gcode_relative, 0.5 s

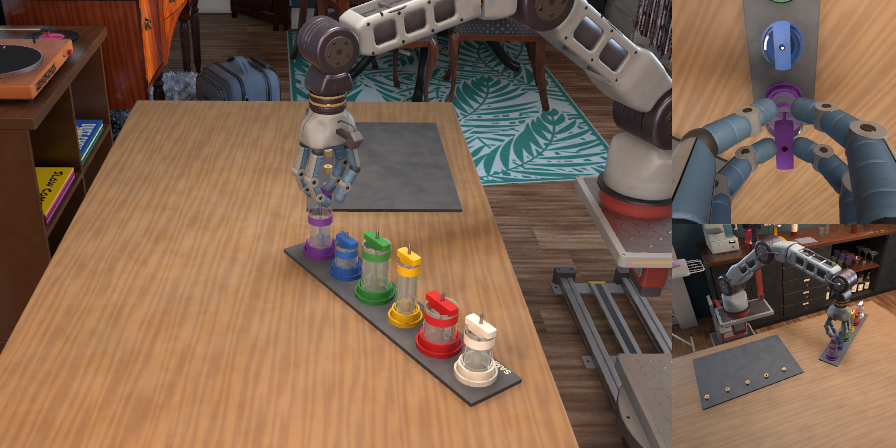R 949 305 132, 0 0 -100, 83 56 1, 10, tips 18 -13 147, 18 13 146, -18 14 146, -18 -14 146. Base. Camera 943 1577 772, -1 -88 -48, -100 0 1

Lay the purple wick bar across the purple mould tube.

G91 G1 X0.3 Y0.1 Z-11.0 A0.0 B0.0 C0.0 S9.8
